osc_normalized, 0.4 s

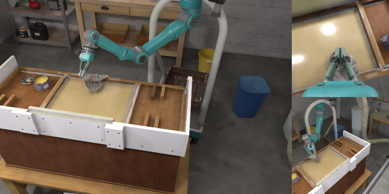R 994 -494 1124, 62 -6 -79, -9 -100 1, 1. Camera 2028 219 2016, -72 -22 -66, -31 95 2

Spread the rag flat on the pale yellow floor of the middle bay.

[-0.076, 0.298, 0.379, -0.005, -0.058, 0.191, 1.00]
